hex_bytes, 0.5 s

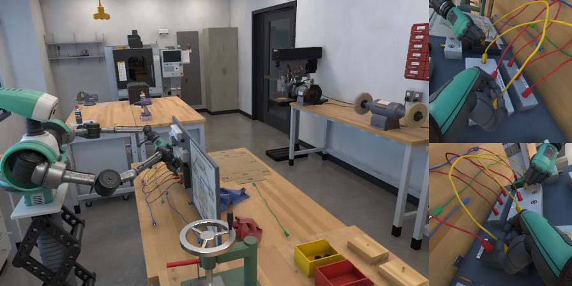R -231 689 1567, 43 89 13, -30 0 95, 0, tips 18 38 106, 19 51 108, 7 45 63, -10 43 56, -22 42 51. L -307 677 1817, 57 80 21, -34 -1 94, 0, tips 18 -38 105, 20 -50 106, 7 -45 63, -10 -43 56, -22 -41 51. Base. Camera 854, -1 31 95, 100 4 0

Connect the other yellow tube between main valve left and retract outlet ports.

8047FA8018007FE800FFF8008008008008008008008008008008008008008008008018027FC7FB8037FAFF68008008008008008008007FF7EF8008008008017F87F38048007FE
